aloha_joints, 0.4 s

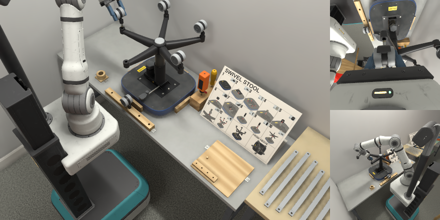R joints -41 23 86 -26 94 -46, 481 240 1104, 1 -56 -83, 100 1 1, 46. Torso joints 454. Base. Camera -239 -814 1965, 43 44 -79, 72 -70 0
[-0.717, 0.408, 1.503, -0.445, 1.632, -0.802, 0.42, 0.454, 0.000, 0.000, 0.000]

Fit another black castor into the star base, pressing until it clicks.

[-0.718, 0.412, 1.507, -0.446, 1.627, -0.798, 0.34, 0.454, 0.000, 0.000, 0.000]
